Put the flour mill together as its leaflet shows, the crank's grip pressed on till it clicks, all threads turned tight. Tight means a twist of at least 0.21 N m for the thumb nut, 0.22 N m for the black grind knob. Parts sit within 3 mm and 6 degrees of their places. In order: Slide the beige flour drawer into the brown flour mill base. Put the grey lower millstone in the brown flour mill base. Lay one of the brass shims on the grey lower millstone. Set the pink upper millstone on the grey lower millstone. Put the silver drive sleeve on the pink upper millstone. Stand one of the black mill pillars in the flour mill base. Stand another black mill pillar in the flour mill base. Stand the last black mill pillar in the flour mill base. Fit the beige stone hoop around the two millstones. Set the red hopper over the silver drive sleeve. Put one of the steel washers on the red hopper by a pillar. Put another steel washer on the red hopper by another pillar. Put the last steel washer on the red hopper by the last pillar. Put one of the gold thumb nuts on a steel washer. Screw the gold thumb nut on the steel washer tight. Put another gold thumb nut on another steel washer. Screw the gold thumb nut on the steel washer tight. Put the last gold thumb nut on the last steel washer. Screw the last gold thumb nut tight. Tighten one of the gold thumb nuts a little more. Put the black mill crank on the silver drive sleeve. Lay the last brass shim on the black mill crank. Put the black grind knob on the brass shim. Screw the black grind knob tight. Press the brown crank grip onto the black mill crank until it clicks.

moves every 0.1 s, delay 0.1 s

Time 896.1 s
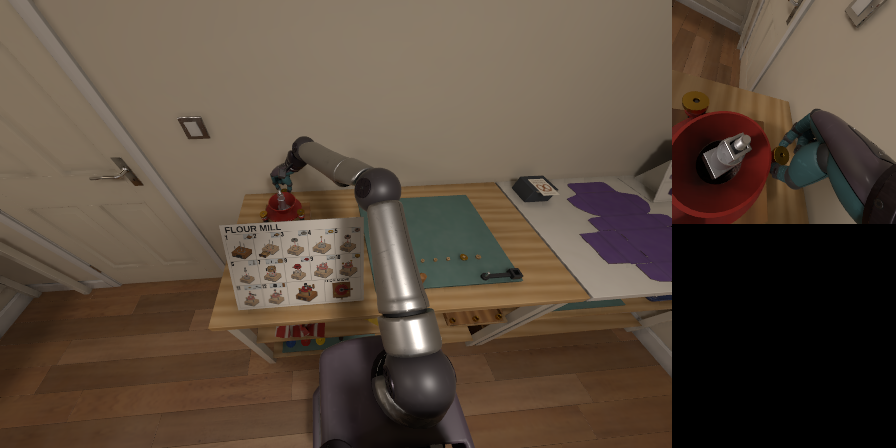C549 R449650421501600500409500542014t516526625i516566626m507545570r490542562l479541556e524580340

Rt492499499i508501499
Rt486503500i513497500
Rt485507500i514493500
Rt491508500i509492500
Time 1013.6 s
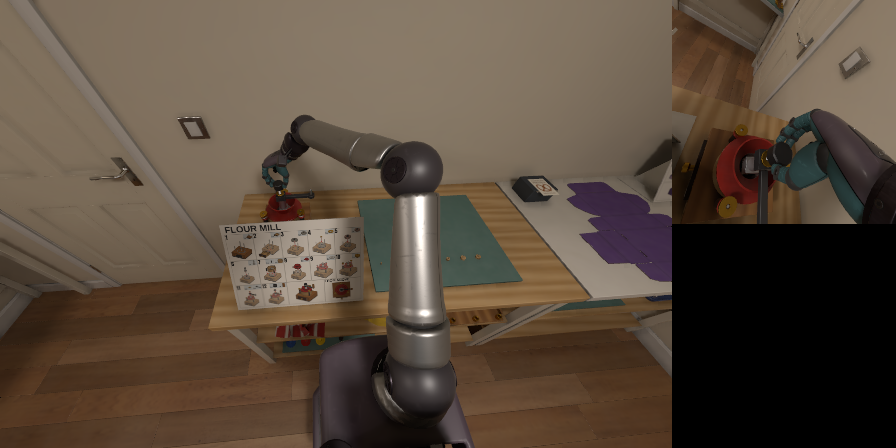C549 R451625401498600502405497530028t514526624i524569625m507569625r490543556l478542551e533558327

R501506499
R501506499
R501507499t503514497
R501507499
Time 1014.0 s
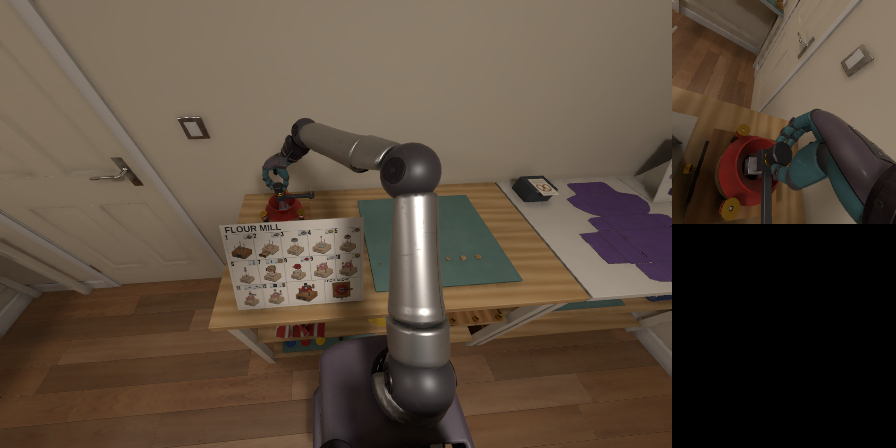C549 R451628401497600500405497530028t514526624i524569625m507569625r490543556l478542551e533559328

R502506499
R502504498
hold
hold
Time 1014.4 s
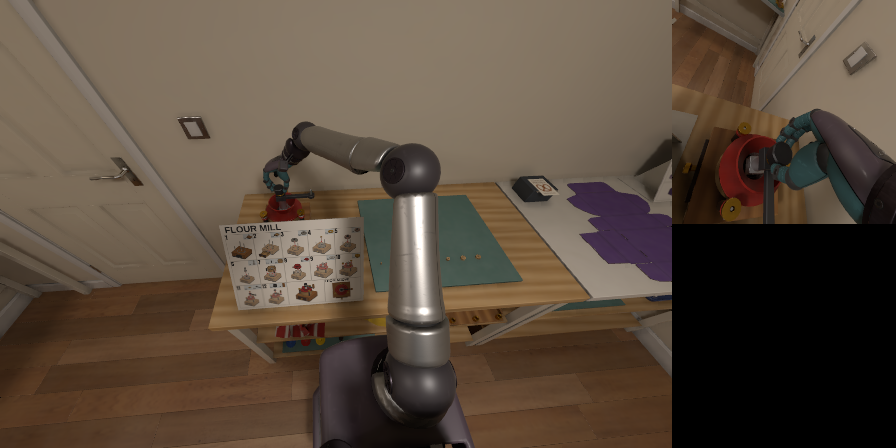C549 R451630401497600500405497530028t514526624i524569625m507569625r490543556l478542551e534559328

Rt503513497
R500499498500500498500t501506499i499496499m500496499
R499499499500505497500t500501500i500499500m500499500
R499500498499522497500t500501500i500499500
R499501498499542498500t500501500
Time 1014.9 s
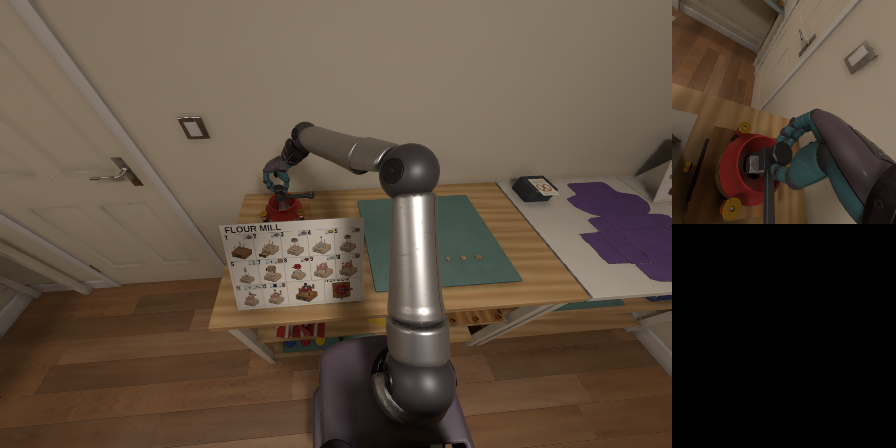C549 R451630401498600500405498531029t514525625i524569625m507569625r490543556l478542551e533559328

R500500498500556499500
R501499498501560499500m500499500
R501497499501552500500
R502496501502540501500t502503499
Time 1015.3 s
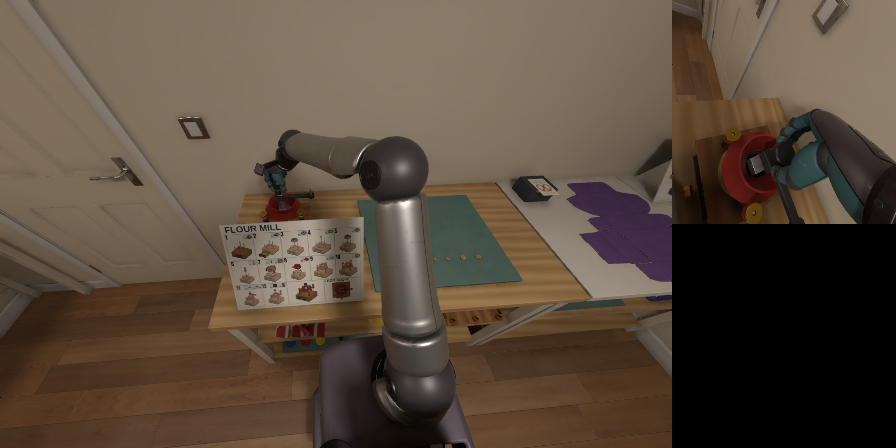C549 R450631401501600499432502574030t513525625i524569625m507570626r490543556l478542551e521550316

R502500500500490500500m500497499
R502500499
Rm500496499
Rm500496499
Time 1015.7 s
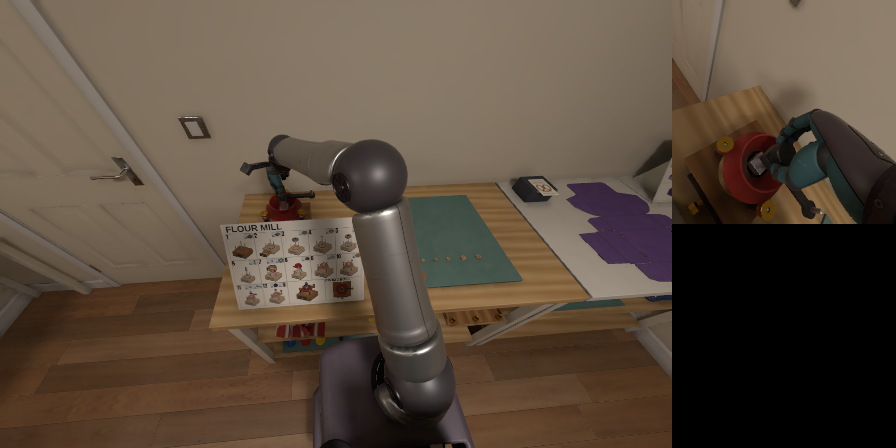C550 R445630402501600498445502584029t515526624i524569625m507571626r490543556l478542551e510547313

Rt499502500
Rt499504500i500498500m499497499r500498510l501497508
R501499499501500501500t500511498i499494499m499494498r500498508l501497507
R501499500502504501500t501519495i499491498m499491497r500499504l501499503
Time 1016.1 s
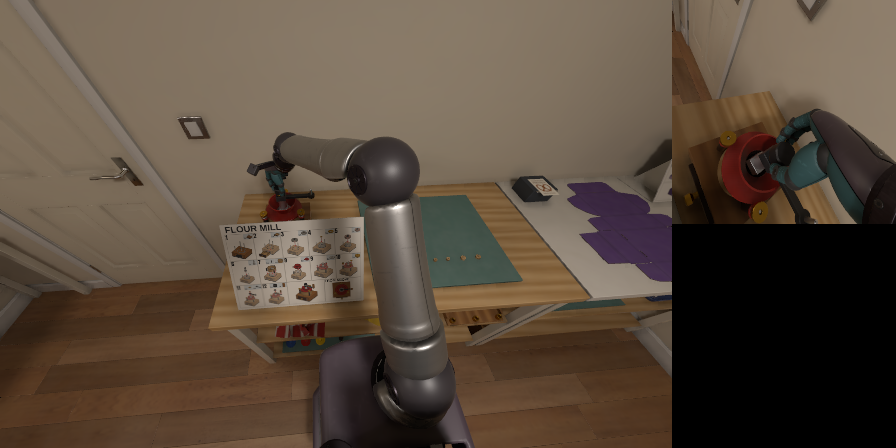C550 R445630401501600499437502577029t516526625i524569626m506570625r490541560l479540555e513548315

R501499500502516501500t501517495r500500497l500500498
R501499500501528501500t500514496i499493498m500492498r500500497l501500498
R501499500500536500500t500511497i499495499m500494498r500500497l500501498
R501499500500540500500t500509498i499496499m500495499r500501497l501501498
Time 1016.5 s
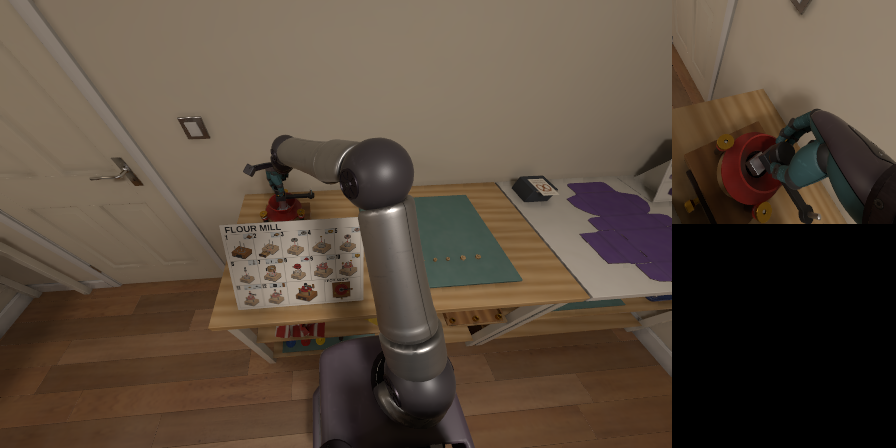C549 R450631401500600500448500585026t516527624i524567625m506569625r490541561l479540555e514548311

R502498500501541500500t501508498
R502498500501541500500i500497499r500501498l500501498
R502498499501541500500r500501498
R502498499501541500500t500508498
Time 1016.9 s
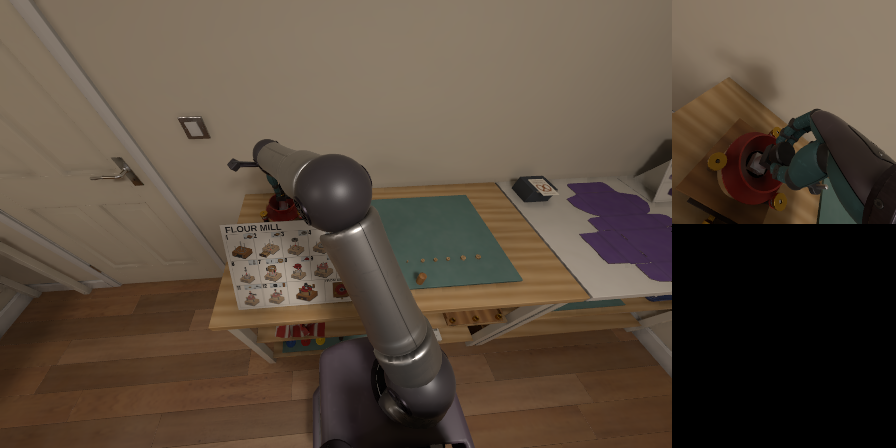C550 R445630402500600500489500599027t516526624i524567625m506569626r490541558l479541553e494548303

R502499499501541500500t500510498i499496499m500494498l500500499
R502499499500541500500t500511498i499495499r499501499
R502499499500541500500
R502499499500541500500t500510498
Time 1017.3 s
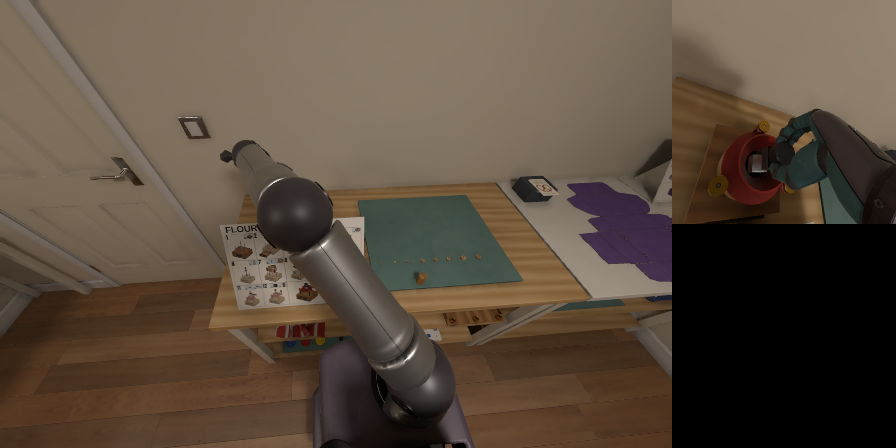C550 R445630402499600500534500594027t516526624i524567625m507569626r490542557l478541552e482555301

R502499498500541499500t500509498i499496499m500495498
R502499498500537499500t500507499i499497500m500496499
R502499498500526500500t499506499i499498500r500500501l500500501
R502498498500514500500t500504499m500498499
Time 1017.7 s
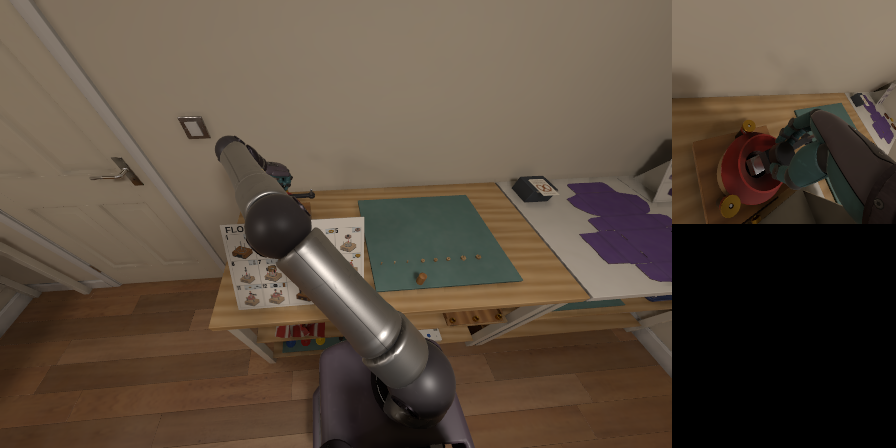C550 R445630402500600501572500569027t516526625i524567625m507569625r490543556l478541551e474567306

R502495497t500501500i500499500m500499500r500499500l501500500
R502493497500494500500t500499500i500501500m500501500r500500499l500500499
R501493498500473500500t500497500i500503500m500504500
R501495498500452500500t500493499i500507499m500507499r500500501l500500501
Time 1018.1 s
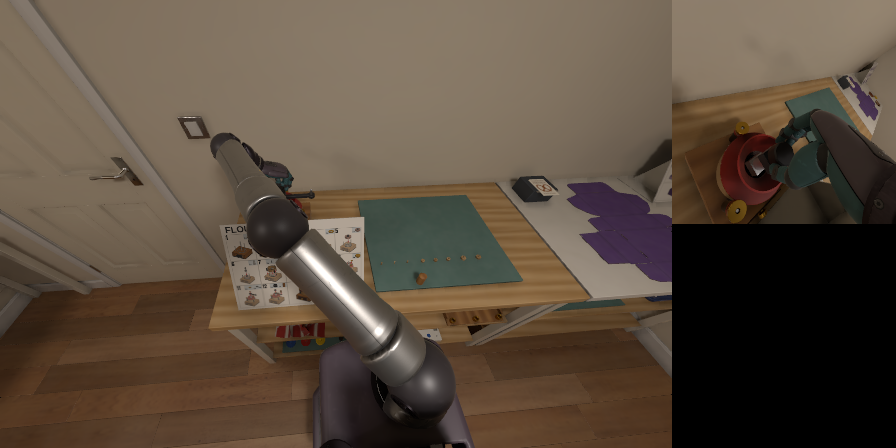C550 R445629402500600501578500563030t516524625i524569626m507570626r490542556l478541551e474568306

R501498498500438500500t499492499i500508499
R501499498500432500500t499495500i500505500r500498506l501498505
R501500498500430500500t499498500r500500504l501499503
R501500498500430500500r500499503
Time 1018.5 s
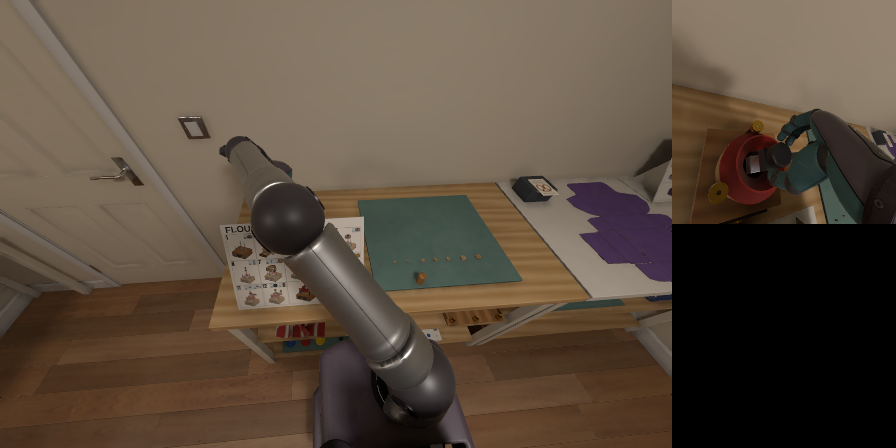C550 R445629402500600499533501594044t516517624i524576625m507577625r490542558l478541553e483555301

R500499498501432501500r500500502l500500502
R500497499501434501500
R500496499502436502500r500500502
R500495499502436502500r500500502l500500502
